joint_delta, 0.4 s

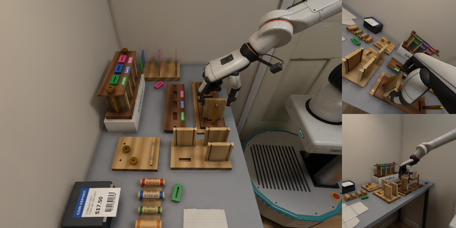R joints -12 -5 121 -17 31 8, 581 119 123, 1 3 -100, 100 6 1, 49, tips 23 18 177, 21 112 177, 9 63 89, -15 61 80, -31 59 73. Torso joints 377. Base. Camera 684 649 620, 8 -67 -73, -100 -9 -3

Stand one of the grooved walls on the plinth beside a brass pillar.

R509501501546491434484t503538493i504466493m500500500r500500500l501499500
